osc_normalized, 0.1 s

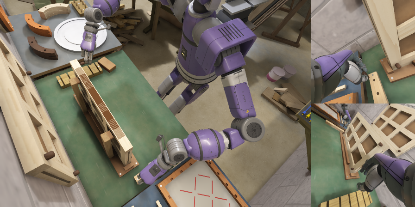R 491 -209 179, 22 9 -97, 46 87 18, 34, tips 15 22 124, 24 71 125, 7 71 125, -10 40 66. L 439 447 102, 7 -2 -100, -95 -32 -6, 8, tips 15 -36 124, 24 -58 125, 6 -59 125, -10 -42 58. Base. Camera 558 517 927, -33 -40 -85, -89 42 15

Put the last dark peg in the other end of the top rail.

[0.022, 0.036, -0.005, 0.061, -0.102, 0.010, 0.41, 0.000, 0.000, 0.000, 0.000, 0.000, 0.000, 0.000, -0.008, 0.000, 0.000, 0.000, 0.000, -0.028, 0.017, 0.139, -0.030, -0.079, -0.042, 1.00, 0.001, -0.009, 0.000, 0.000, 0.000, 0.000, 0.001, 0.012, 0.001, 0.000, -0.004, -0.010, 0.000, 0.000, 0.000]
